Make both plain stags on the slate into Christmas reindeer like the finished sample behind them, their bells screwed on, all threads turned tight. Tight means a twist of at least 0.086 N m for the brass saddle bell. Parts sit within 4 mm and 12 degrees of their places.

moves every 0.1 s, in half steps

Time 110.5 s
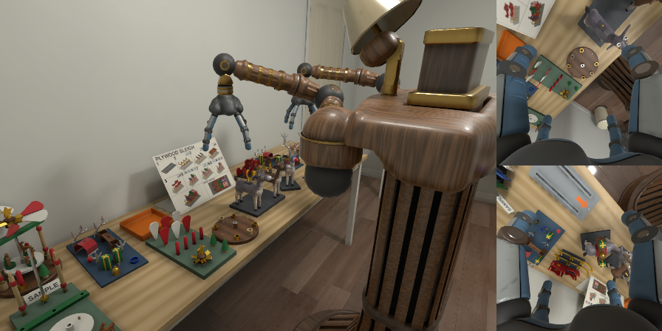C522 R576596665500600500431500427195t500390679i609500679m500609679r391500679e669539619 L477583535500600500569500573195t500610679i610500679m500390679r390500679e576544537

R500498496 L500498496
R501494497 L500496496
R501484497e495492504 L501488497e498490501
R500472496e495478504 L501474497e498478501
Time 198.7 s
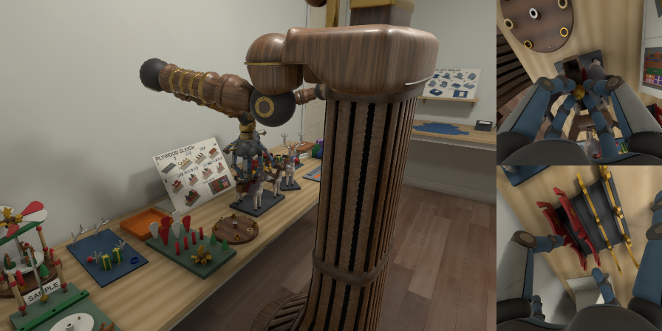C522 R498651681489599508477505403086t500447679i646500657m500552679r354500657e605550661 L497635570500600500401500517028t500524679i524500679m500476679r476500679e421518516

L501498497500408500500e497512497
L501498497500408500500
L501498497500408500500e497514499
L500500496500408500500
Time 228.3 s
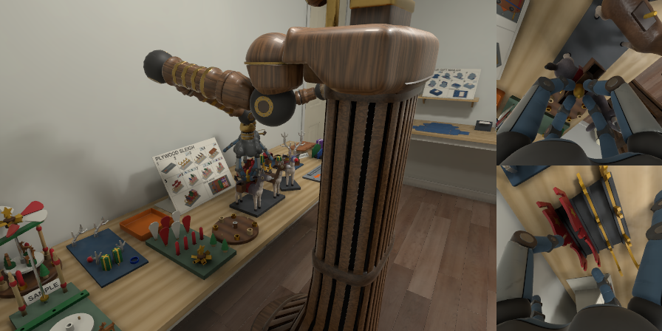C522 R498651681489599508477505403086t500447679i646500657m500552679r354500657e605550661 L498635571500600500571500571029t500524679i524500679m500476679r476500679e424512519

L500500496502460499500
L498502496502420499500e493512494
L498502496500408500500r498501501
L501500497500408500500e497508499
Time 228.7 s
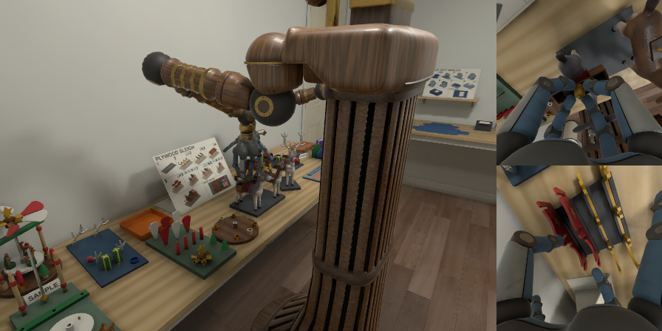C522 R498651681489599508477505403086t500447679i646500657m500552679r354500657e605550661 L497636570500600500530500595029t500524679i524500679m500476679r476500679e423514518

L501500497500408500500
L501498497501408502500
L501498497501408502500e498512501
L501500497500408500500
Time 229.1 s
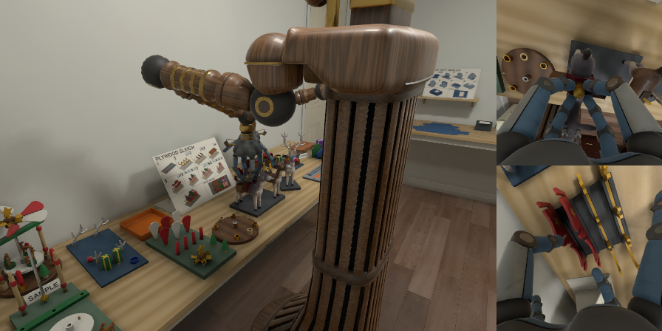C522 R498651681489599508477505403086t500447679i646500657m500552679r354500657e605550661 L497636571500600500461500592029t500524679i524500679m500476679r475500679e422516518

L499500498500408500500e497510499
L498498496500408500500
L501498497500408500500e497512499
L503500497500406500500
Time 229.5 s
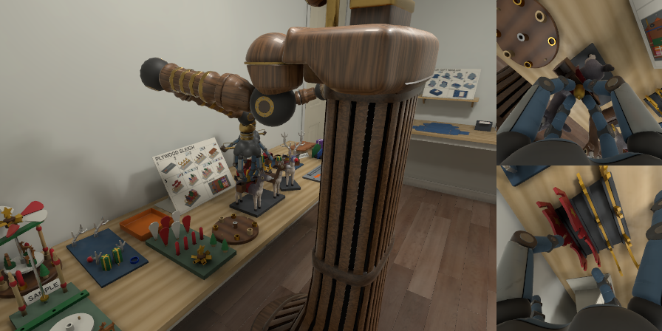C522 R498651681489599508477505403086t500447679i646500657m500552679r354500657e605550661 L497636571500600500410500544028t500524679i524500679m500476679r475500679e421518517

L501500497500408500500e497514499
L501500497500408500500
L501498497500422500500e497512497
L501498497500458500500
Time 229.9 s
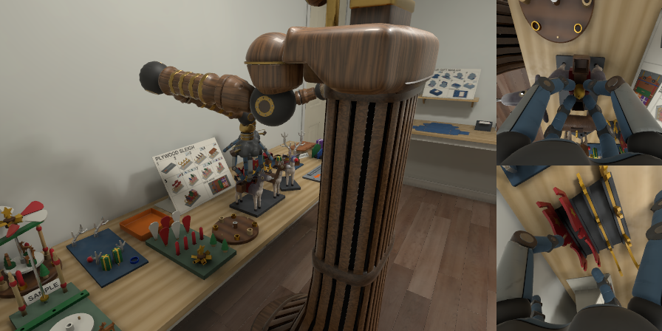C522 R498651681489599508477505403086t500447679i646500657m500552679r354500657e605550661 L497636571500600500402500479028t500524679i524500679m500476679r475500679e420521516

hold
hold
Lt500498500i498500500m500502500r502500500
Lt500494500i494500500m500505500r505500500
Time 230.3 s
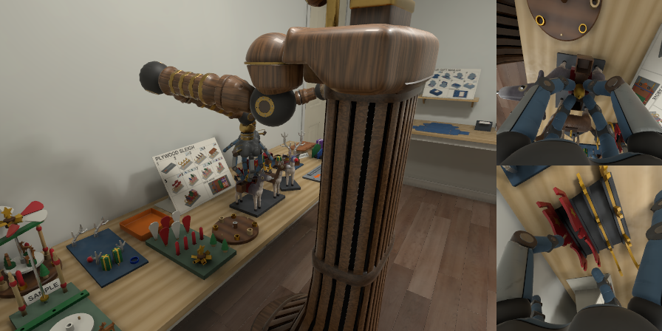C522 R498651681489599508477505403086t500447679i646500657m500552679r354500657e605550661 L497636571500600500404500474027t500523679i523500679m500477679r476500679e420521516

Lr506500500
Lt500494500i494500500m500506500r506500500
Lt500499500m500506500r506500500
Lt500497498i496500498m500503498r504500498
Lt500493496i490500495m500508495r509500495
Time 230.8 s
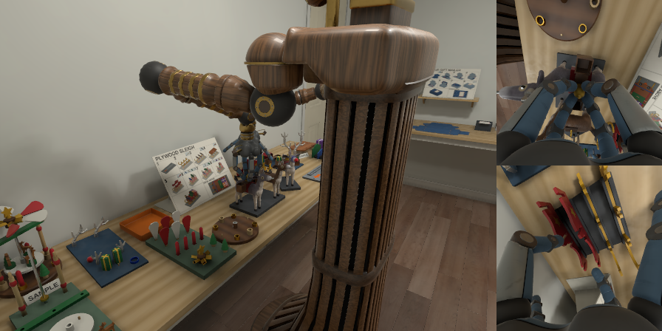C522 R498651681489599508477505403086t500447679i646500657m500552679r354500657e605550661 L497636571500600500403500474019t500520680i519500680m500481680r481501680e420521516

Lt500489494i485500492m500513492r513499492
Lt500491495i488500493m500510494r511499493
Lt500492496r510500494
hold
Li489501494
L501498497500502500500
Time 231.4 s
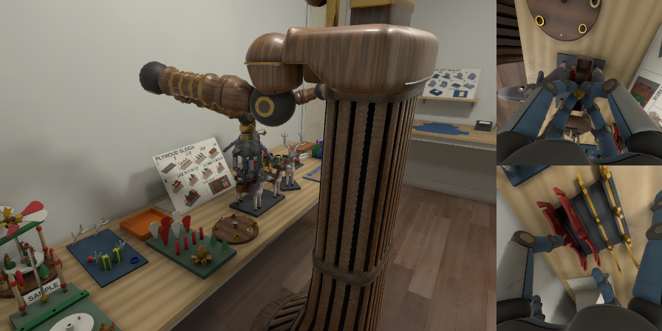C522 R498651681489599508477505403086t500447679i646500657m500552679r354500657e605550661 L497636570500600500403500474017t500518679i518500679m500481678r481500679e420521516

L501498497500532500500
L501498497500570500500e501492502
L501498497502588499500m502510495r511498494
L501498497502592499500i490504494m505510495e507488506
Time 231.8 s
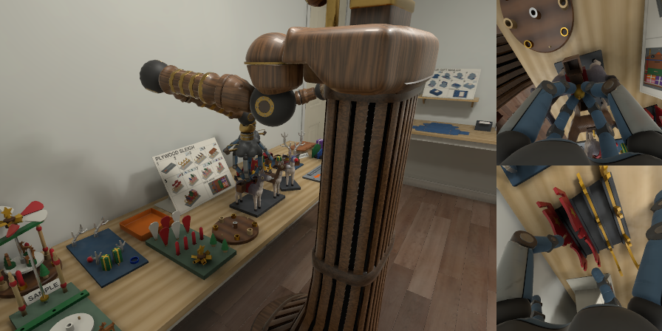C522 R498651681489599508477505403086t500447679i646500657m500552679r354500657e605550661 L497636570500600500403500525017t500519679i518496679m496482678r482504678e421520517

L501498497500594500500i490507495m507510495r511493495
L501498497500594500500t500491496i488509494m508511495r511492495e504490505
L500498496500594500500i488510494m507510495r509493495
L498500496502594499500t500490495i486511493m506511494r511494494e506490504
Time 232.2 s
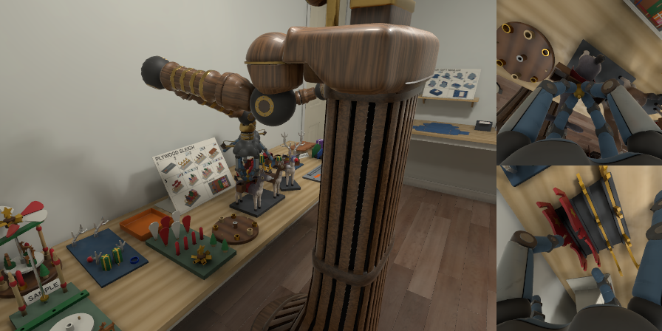C522 R498651681489599508477505403086t500447679i646500657m500552679r354500657e605550661 L497636571500600500444500583017t500519679i518498679m498482678r482502678e422517518

L500502496502594499500t500489494i485507492m505514493r514494493
L498500496500594500500i485509492m507513493r513493493
L499502498500592500500e504494505
L501502497500592500500
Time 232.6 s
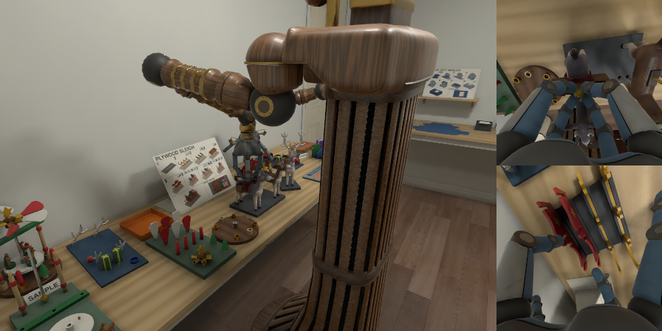C522 R498651681489599508477505403086t500447679i646500657m500552679r354500657e605550661 L497635571500600500511500599016t500518679i518498679m496482678r482503678e423514518

L500502496500594500500e504494505
L500502496500596500500i485508491m511514492r513491492
L498502496500586500500e504498505
L498504496500550500500i485509492m511513493r512492494
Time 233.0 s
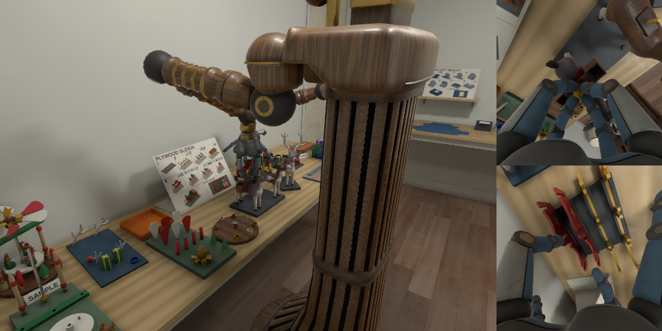C522 R498651681489599508477505403086t500447679i646500657m500552679r354500657e605550661 L498635570500600500568500573015t500517679i519501679m496483678r483500677e424512519

L497504497500516500500
Li484505492m512513493r511496495
hold
L501500497
hold
L499500498t499490494i484504490r510498494
